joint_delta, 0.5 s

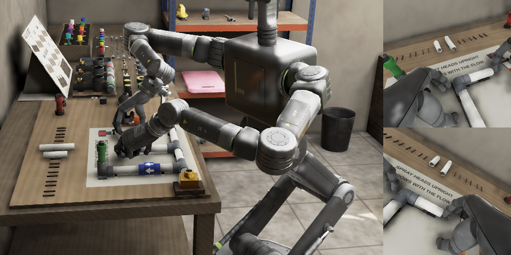R joints 106 52 -105 133 50 -83 116, 443 -176 894, 9 19 -98, 90 -44 0, 42, tips 15 18 124, 24 75 125, 7 75 125, -10 40 66, -21 40 60. L joints 78 30 -73 100 68 -55 52, 505 -38 893, -21 -42 -88, -90 44 0, 52, tips 14 -13 124, 24 -80 125, 6 -80 126, -10 -40 66, -22 -39 59. Torso joints 226. Base. Camera 1194 1227 1571, -54 -75 -38, -82 57 2

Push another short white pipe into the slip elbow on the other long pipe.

R494484501488498499505499t499500500i500500500m500500500r500500499l499500499 L499486495508474494524501t499501501i500501500m499500500r500499499l500500500 B500500500
